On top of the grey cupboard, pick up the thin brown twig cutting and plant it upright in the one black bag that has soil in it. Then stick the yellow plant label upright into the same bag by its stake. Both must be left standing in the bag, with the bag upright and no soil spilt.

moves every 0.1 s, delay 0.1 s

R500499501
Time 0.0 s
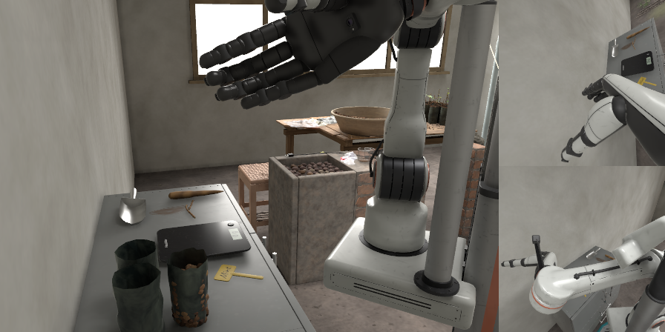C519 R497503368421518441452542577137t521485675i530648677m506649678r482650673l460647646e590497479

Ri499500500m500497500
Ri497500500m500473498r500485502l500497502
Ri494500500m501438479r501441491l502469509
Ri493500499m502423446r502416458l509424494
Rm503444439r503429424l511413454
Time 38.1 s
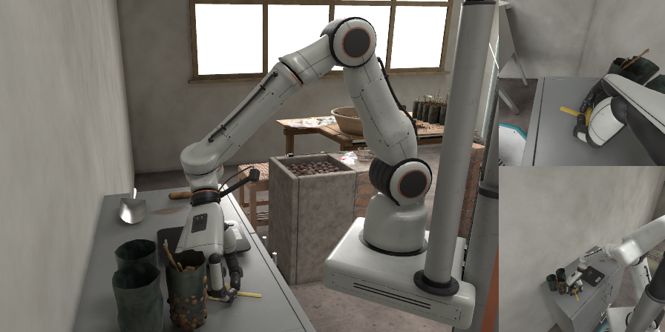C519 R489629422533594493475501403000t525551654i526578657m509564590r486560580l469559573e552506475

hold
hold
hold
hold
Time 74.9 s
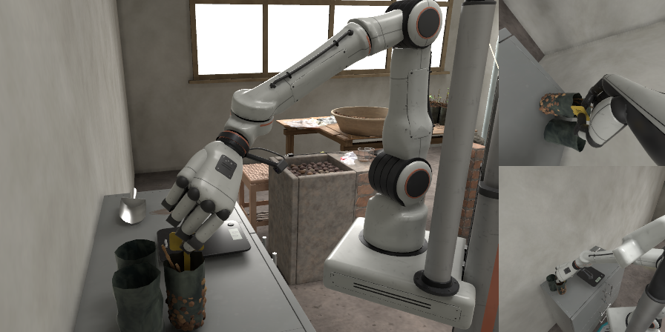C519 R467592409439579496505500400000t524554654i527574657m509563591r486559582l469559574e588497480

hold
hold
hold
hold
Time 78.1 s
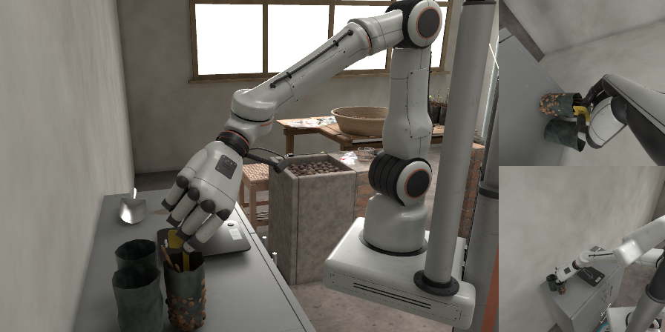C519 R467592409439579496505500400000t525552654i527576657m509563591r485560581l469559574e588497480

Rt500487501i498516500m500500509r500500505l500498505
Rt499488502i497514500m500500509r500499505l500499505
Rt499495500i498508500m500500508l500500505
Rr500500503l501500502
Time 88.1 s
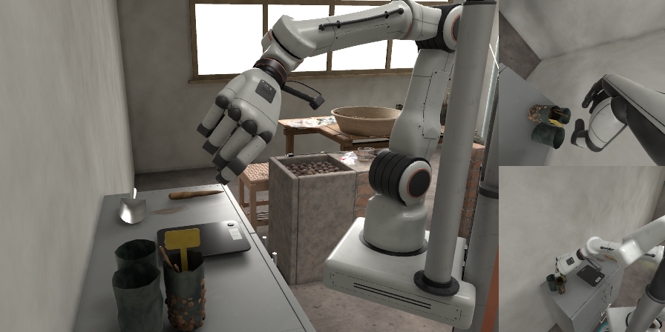C519 R484560410439579497505500400018t524539654i524594656m509562606r486557593l470555585e610499491

hold
hold
hold
hold
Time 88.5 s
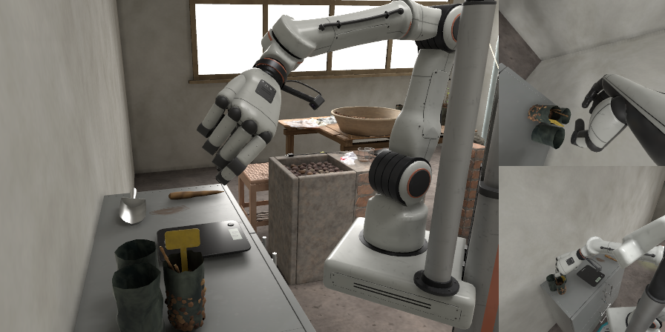C519 R484560410439579497505500400018t524539654i524594656m509562606r486557593l470555585e610499491

hold
hold
hold
hold
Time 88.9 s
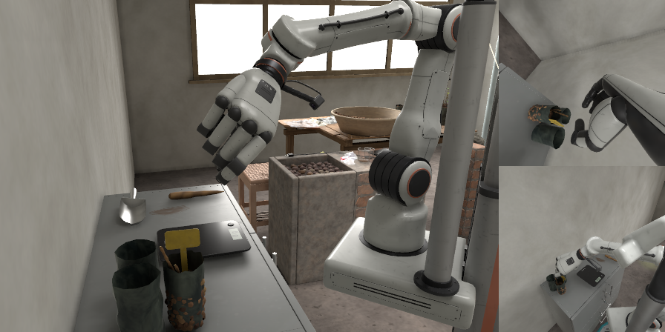C519 R484560410439579497505500400018t524539654i524594656m509562606r486557593l470555585e610499491

hold
hold
hold
hold
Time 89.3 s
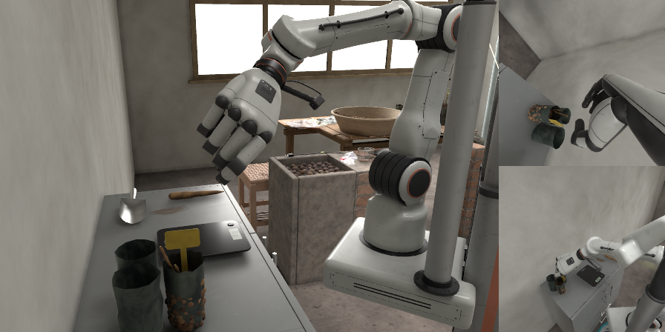C519 R484560410439579497505500400018t524539654i524594656m509562606r486557593l470555585e610499491

hold
hold
hold
hold
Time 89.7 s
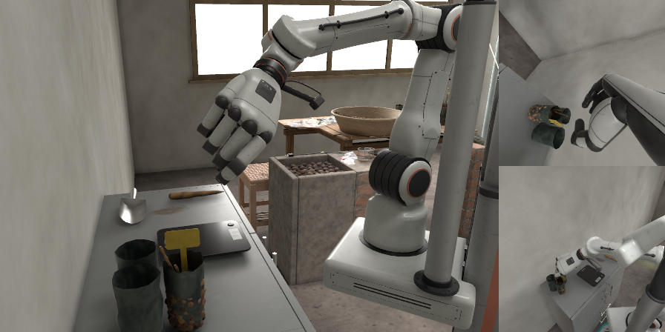C519 R484560410439579497505500400018t524539654i524594656m509562606r486557593l470555585e610499491

hold
hold
hold
hold
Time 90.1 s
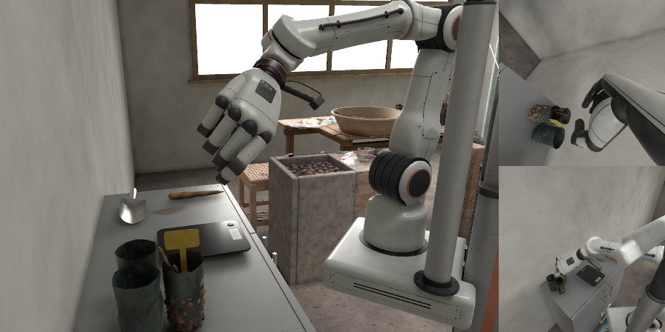C519 R484560410439579497505500400018t524539654i524594656m509562606r486557593l470555585e610499491

hold
hold
hold
hold
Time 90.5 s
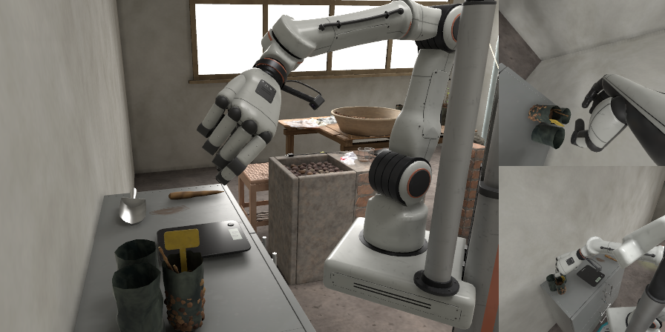C519 R484560410439579497505500400018t524539654i524594656m509562606r486557593l470555585e610499491

hold
hold
hold
hold
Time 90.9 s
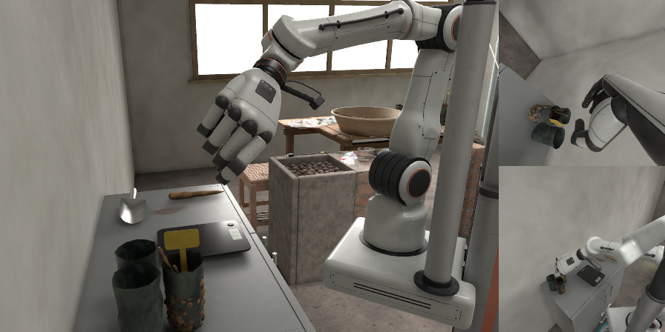C519 R484560410439579497505500400018t524539654i524594656m509562606r486557593l470555585e610499491

hold
hold
hold
hold
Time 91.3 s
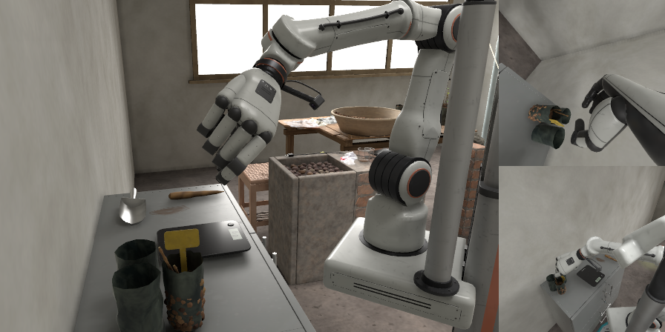C519 R484560410439579497505500400018t524539654i524594656m509562606r486557593l470555585e610499491

hold
hold
hold
hold
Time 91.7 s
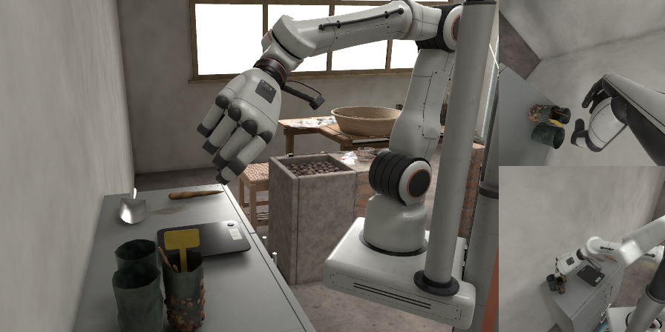C519 R484560410439579497505500400018t524539654i524594656m509562606r486557593l470555585e610499491

hold
hold
hold
hold
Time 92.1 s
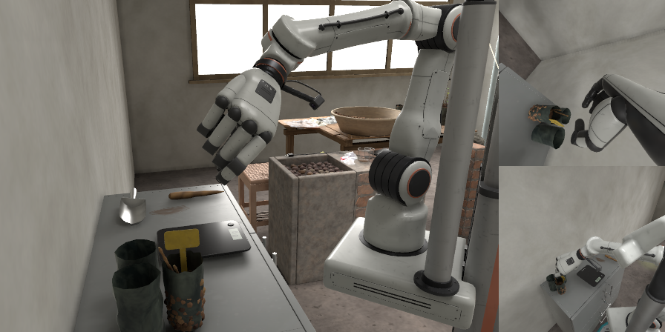C519 R484560410439579497505500400018t524539654i524594656m509562606r486557593l470555585e610499491

hold
hold
hold
hold
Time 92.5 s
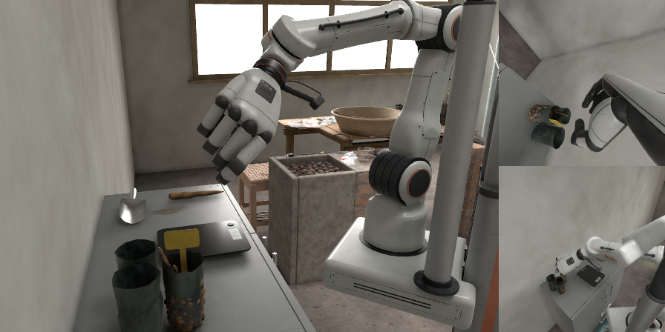C519 R484560410439579497505500400018t524539654i524594656m509562606r486557593l470555585e610499491

hold
hold
hold
hold
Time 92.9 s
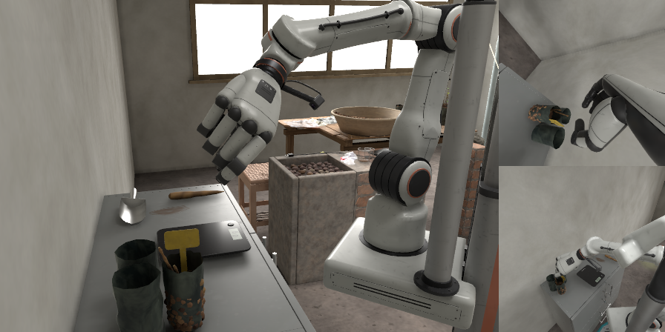C519 R484560410439579497505500400018t524539654i524594656m509562606r486557593l470555585e610499491

hold
hold
hold
